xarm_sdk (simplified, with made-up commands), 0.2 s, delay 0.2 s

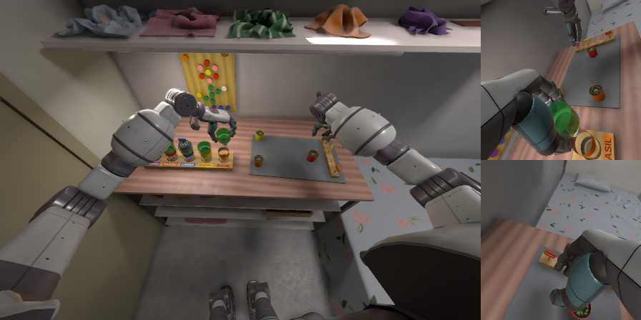R 687 -531 136, 30 7 -95, -29 -94 -16, 37, tips 21 30 153, 34 87 155, 9 87 155. L 673 -13 216, 5 -7 -100, -38 92 -9, 57, tips 21 -19 153, 35 -96 155, 9 -96 154. Base. Head -8 53. Camera 121 -11 745, 60 -9 -80, -15 -99 0
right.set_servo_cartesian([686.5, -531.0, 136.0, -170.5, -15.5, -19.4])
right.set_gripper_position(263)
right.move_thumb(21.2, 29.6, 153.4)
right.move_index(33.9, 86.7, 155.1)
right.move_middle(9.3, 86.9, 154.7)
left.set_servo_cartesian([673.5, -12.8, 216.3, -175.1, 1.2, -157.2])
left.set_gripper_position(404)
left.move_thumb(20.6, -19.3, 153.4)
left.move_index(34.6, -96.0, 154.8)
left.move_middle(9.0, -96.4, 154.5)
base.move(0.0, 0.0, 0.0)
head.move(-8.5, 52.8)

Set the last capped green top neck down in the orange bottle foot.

right.set_servo_cartesian([707.8, -615.0, 129.7, -178.8, -1.4, -21.7])
right.set_gripper_position(259)
right.move_thumb(20.9, 29.8, 153.5)
right.move_middle(9.5, 86.7, 154.7)
left.set_servo_cartesian([679.4, -2.7, 192.0, -180.6, 0.0, -143.5])
left.set_gripper_position(294)
left.move_thumb(23.6, -39.3, 150.4)
left.move_index(32.8, -86.0, 153.5)
left.move_middle(9.0, -86.8, 152.3)
base.move(0.1, 0.0, 0.0)
